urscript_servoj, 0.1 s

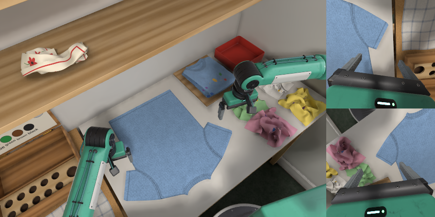R joints 103 18 -85 101 104 -96 85, 497 9 190, 0 0 -100, 0 100 0, 110. L joints 108 84 -98 109 95 -98 25, 467 508 122, 0 0 -100, 0 100 0, 110. Torso joints 477. Base. Camera 85 376 938, 57 -12 -81, -29 -96 -7
servoj([1.8055, 0.3153, -1.4834, 1.7711, 1.8215, -1.6801, 1.4799]) # right
rq_move(0) # right
servoj([1.8769, 1.4689, -1.7164, 1.9056, 1.6532, -1.7094, 0.4397]) # left
rq_move(0) # left
set_torso([0.477])
set_base([0.000, 0.000, 0.0000])

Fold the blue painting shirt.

servoj([1.8049, 0.3141, -1.4841, 1.7676, 1.8219, -1.6812, 1.4775]) # right
servoj([1.8755, 1.4670, -1.7176, 1.9016, 1.6531, -1.7083, 0.4378]) # left
set_base([0.030, 0.010, 0.0001])
